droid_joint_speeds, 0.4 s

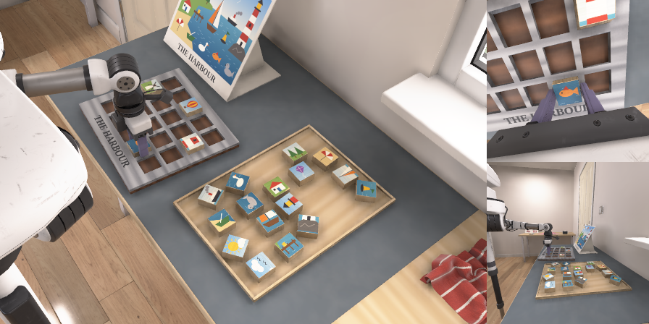R joints -101 86 96 130 96 87 -17, 539 214 35, 1 -1 -100, -22 -98 0, 48. Torso joints 583. Base. Camera 100 -552 982, 47 44 -76, 71 -71 3

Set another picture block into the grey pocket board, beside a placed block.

[0.01, 0.03, -0.19, 0.02, -0.15, 0.12, -0.01, 0.56, 0.013, 0.000, 0.000, 0.000]
